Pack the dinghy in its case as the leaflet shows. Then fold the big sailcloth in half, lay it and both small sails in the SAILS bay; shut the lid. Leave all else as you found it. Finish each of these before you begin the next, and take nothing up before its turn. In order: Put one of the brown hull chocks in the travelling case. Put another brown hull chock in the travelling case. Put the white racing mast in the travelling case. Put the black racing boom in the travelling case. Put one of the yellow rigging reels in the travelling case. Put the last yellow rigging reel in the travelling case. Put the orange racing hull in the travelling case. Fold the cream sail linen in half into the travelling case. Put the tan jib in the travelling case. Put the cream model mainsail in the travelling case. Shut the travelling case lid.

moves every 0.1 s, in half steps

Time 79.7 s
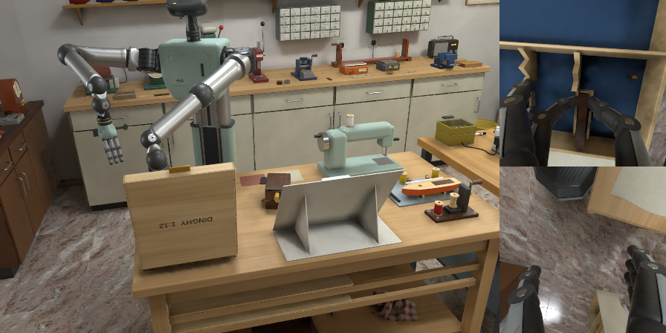C525 R334686691500600500553500415126t500425645i523574647m500574647r477574647e291582743 L413717603514597482403510480008t500515644i523423645m500489646r477422645e444617671

Le491510506
hold
hold
Lt500488495m500518492
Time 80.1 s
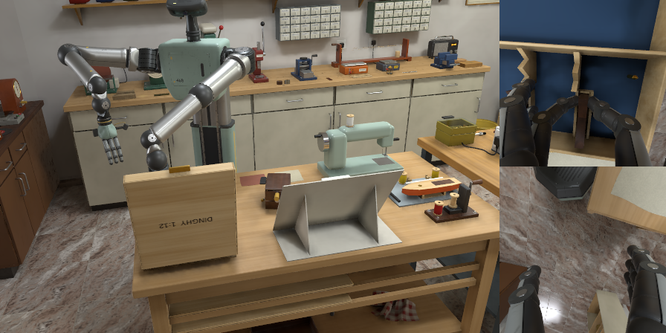C525 R334686691500600500553500415126t500425645i523574647m500574647r477574647e291582743 L413717603514597482403510480008t500515644i523423645m500489646r477422645e443617672

Lt500496499m500506498
Lt500501500m500500501
Lm500499500
Lt500501500
Lt500501500m500500499
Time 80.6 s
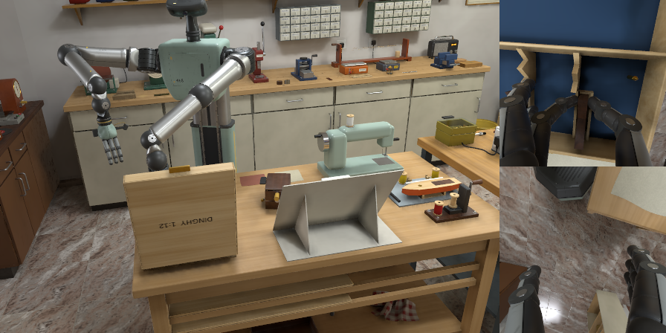C525 R334686691500600500553500415126t500425645i523574647m500574647r477574647e291582743 L413717603514597482403510480012t500516644i523423645m500487647r477422645e443618672

L505496505t500503500m500498499
Lt500504499m500497499
Lt500503500
Li500491495m500497500r500491495
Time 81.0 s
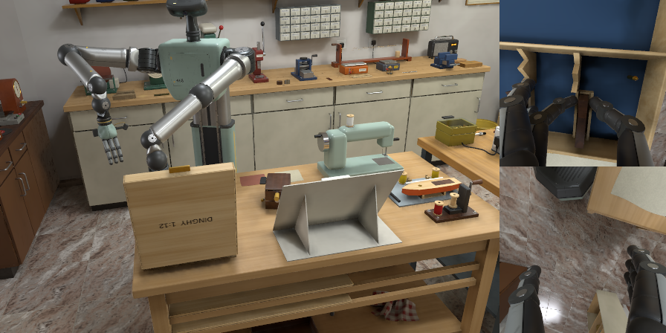C525 R334686691500600500553500415126t500425645i523574647m500574647r477574647e291582743 L413717603514597482403510480017t500519644i523423645m500484646r477422645e444617671

L505492505t500500501i500483491r500486492
L505470505t500500501i500485492m500498501r500486492
L505446503i500487492r500485490
L505434503i500490492r500488491
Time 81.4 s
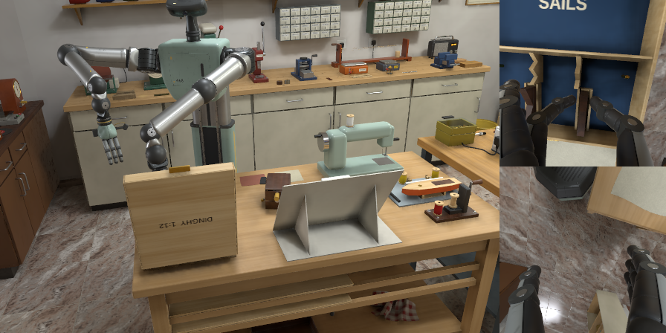C525 R334686691500600500553500415126t500425645i523574647m500574647r477574647e291582743 L413710602514597481403510480020t500520645i523405636m500482647r477405635e447611668

L505434505i500492493r500491493
L503428505i500494495
L503430504r500497498
L505454503
